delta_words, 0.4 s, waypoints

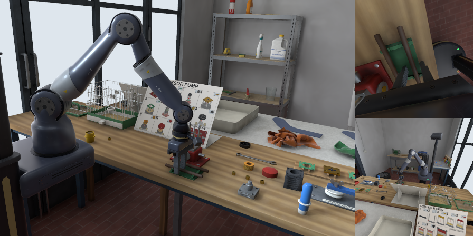R 32 520 1000, 0 100 -1, -52 -1 -85, 34. Base. Camera 1362, 1 30 95, 100 -4 0

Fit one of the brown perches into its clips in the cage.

R right 1 tipaway 0 close 34 B500500500
